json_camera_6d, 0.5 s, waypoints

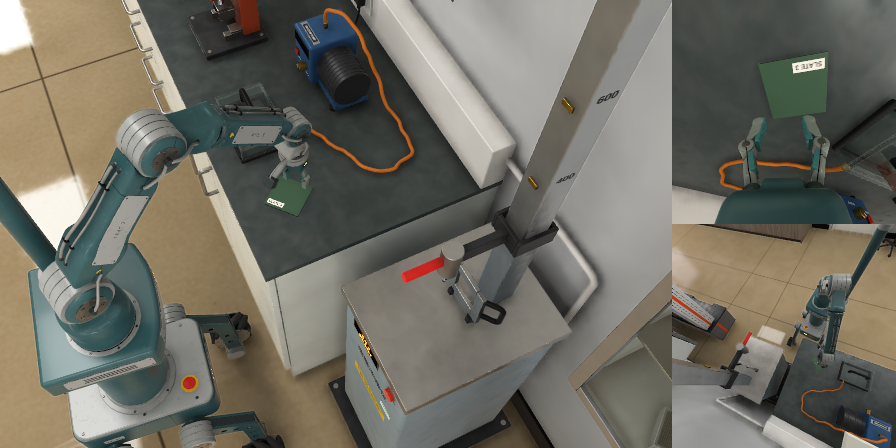R -97 -108 1640, 0 51 86, -86 -44 26, 40. Base. Camera 1439, 0 -50 -86
{"arm": {"position": [-0.097, -0.108, 1.640], "rotation": [-0.505, 0.741, -0.442, -0.863, -0.435, 0.256], "gripper": 0.040}, "base": [0.000, 0.000, 0.000]}

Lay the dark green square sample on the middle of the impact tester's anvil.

{"arm": {"position": [-0.096, -0.136, 1.683], "rotation": [-0.404, 0.787, -0.466, -0.915, -0.348, 0.206], "gripper": 0.040}, "base": [0.000, 0.000, 0.000]}
